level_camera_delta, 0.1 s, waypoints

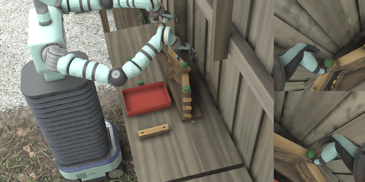R 115 1121 1292, 0 100 0, 98 0 20, 48, tips 13 9 105, 20 70 106, 5 70 106. L 62 1120 1556, 0 100 0, -98 0 -20, 48, tips 12 -9 104, 20 -69 105, 5 -69 106. Base. Camera 1372, -8 72 69, 99 11 0

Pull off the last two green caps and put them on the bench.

R500511500500500501493t500506500i500496500m500494500 L500511500499500500492t500494500i500505500m500506499 B500500500
